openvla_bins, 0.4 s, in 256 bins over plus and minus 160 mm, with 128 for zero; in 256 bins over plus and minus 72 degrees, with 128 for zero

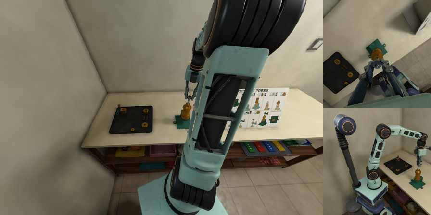R 176 -71 673, 0 70 71, 94 24 -25, 27. Base. Head -22 45. Camera 1498, 0 -71 -71

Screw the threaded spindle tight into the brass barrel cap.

129 128 128 128 139 140 27 128 128 128 128 128
